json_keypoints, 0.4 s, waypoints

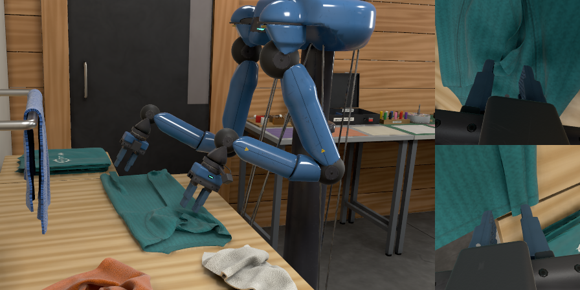R 534 -244 854, 47 8 -88, 86 17 48, 34. L 323 212 860, 47 8 -88, -85 -23 -48, 34. Base. Camera 491 1613 1384, -17 -96 -23, -99 16 4
{"right": {"points": [477.6, -254.3, 959.6, 510.9, -248.9, 841.4, 557.1, -240.0, 867.0]}, "left": {"points": [266.4, 202.3, 964.7, 300.6, 206.0, 846.6, 346.1, 218.6, 872.4]}, "base": [0.0, 0.0, 0.000]}

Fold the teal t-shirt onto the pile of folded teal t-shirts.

{"right": {"points": [435.8, -264.5, 1005.9, 463.1, -249.7, 886.9, 510.8, -261.4, 908.4]}, "left": {"points": [317.4, 165.9, 1012.7, 355.4, 160.4, 895.9, 393.0, 191.1, 919.0]}, "base": [-0.1, 0.0, 0.000]}
